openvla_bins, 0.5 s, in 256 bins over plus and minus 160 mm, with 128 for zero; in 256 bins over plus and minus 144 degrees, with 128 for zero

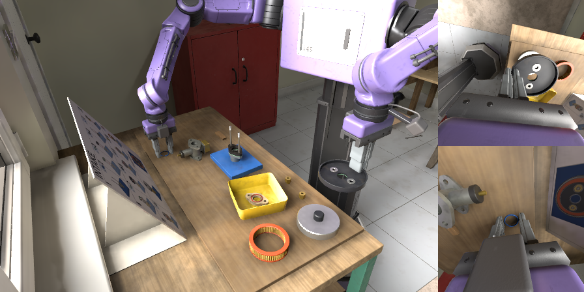R -185 18 1052, 6 83 55, -88 31 -37, 34. L 309 40 688, 6 83 55, -88 31 -37, 4. Base. Camera 606, -6 -83 -55

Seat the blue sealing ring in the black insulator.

128 122 124 128 128 128 84 128 128 128 128 128 128 1 128 128 128
